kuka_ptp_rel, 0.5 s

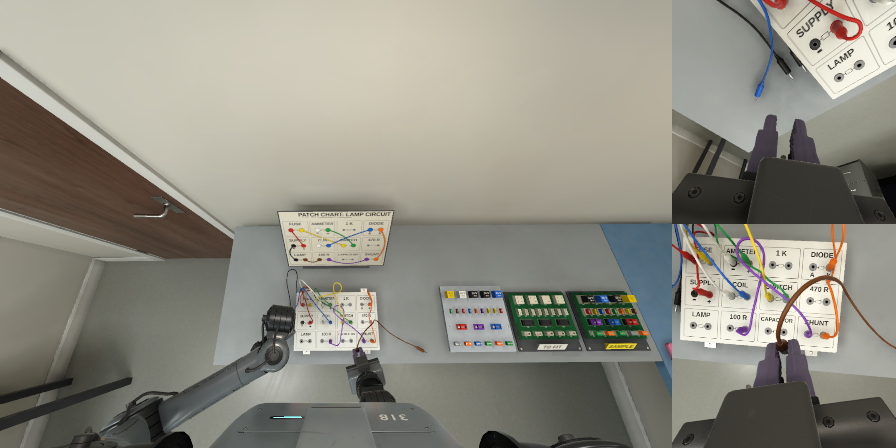R joints -40 24 -64 119 61 -39 -12, 88 -71 200, 40 10 -91, 25 -97 0, 10. L joints -13 31 -59 112 57 -98 -47, 161 192 163, -16 21 -96, -79 -62 0, 17. Torso joints 728. Base. Head 0 69. Camera 216 0 1016, 36 0 -93, 0 -100 0

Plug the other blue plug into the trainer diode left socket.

R: PTP_REL {A1 5.38, A2 -14.42, A3 -4.67, A4 -27.42, A5 -3.73, A6 21.87, A7 10.60}
R: GRIP(0.2)
L: PTP_REL {A1 7.20, A2 -9.56, A3 -1.43, A4 -28.63, A5 -10.27, A6 2.79, A7 -2.89}
L: GRIP(20.1)
